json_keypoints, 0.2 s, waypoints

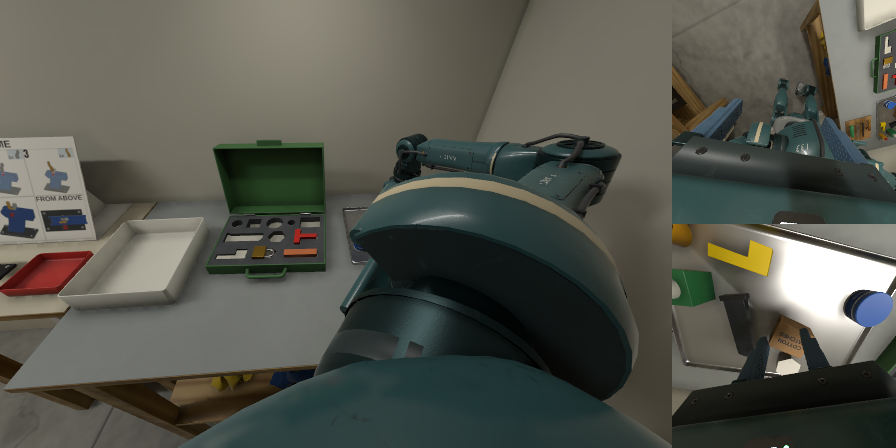R 192 -654 69, 1 0 -100, 51 86 1, 43. L 310 169 563, 0 0 -100, 0 -100 0, 110. Base. Head -60 41. Camera 71 -73 520, 38 -66 -65, -87 -50 0
{"right": {"points": [190.8, -654.5, 188.8, 175.7, -681.4, 68.6, 208.1, -626.8, 69.1]}, "left": {"points": [309.5, 169.5, 682.8, 309.7, 104.2, 562.9, 309.5, 234.2, 562.7]}, "base": [0.0, 0.0, 0.000], "head": [-1.051, 0.710]}

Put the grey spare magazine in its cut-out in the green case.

{"right": {"points": [144.1, -702.3, 179.8, 124.4, -726.9, 59.8, 166.1, -679.1, 59.9]}, "left": {"points": [309.4, 169.4, 683.0, 309.6, 104.2, 563.1, 309.4, 234.2, 562.9]}, "base": [-0.1, 0.1, 0.000]}
